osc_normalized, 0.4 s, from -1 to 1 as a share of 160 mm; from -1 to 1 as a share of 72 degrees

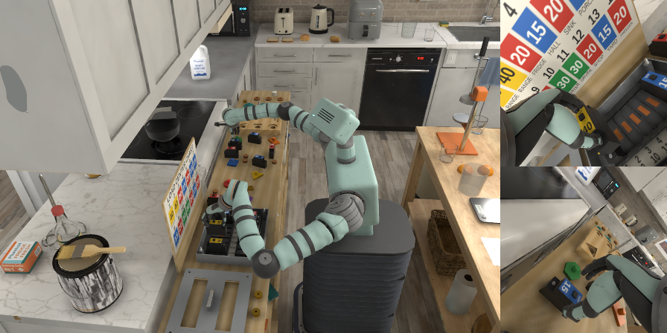R 567 -596 918, 0 0 -100, -11 -99 0, 60, tips 13 3 104, 17 75 105, 3 75 105. L 545 137 974, 0 2 -100, -100 4 0, 43, tips 12 -11 105, 18 -66 106, 3 -67 105. Base. Camera 269 1187 2012, 10 -80 -58, -99 -9 -4

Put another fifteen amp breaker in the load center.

[0.000, 0.005, 0.001, 0.000, 0.000, 0.000, -0.50, 0.000, 0.000, 0.000, 0.000, 0.000, 0.000, 0.000, 0.000, 0.000, 0.002, 0.001, -0.002, 0.000, 0.000, 0.000, 0.31, 0.000, 0.000, 0.000, 0.000, 0.000, 0.000, 0.000, 0.000, 0.000, 0.000, 0.000, 0.000]
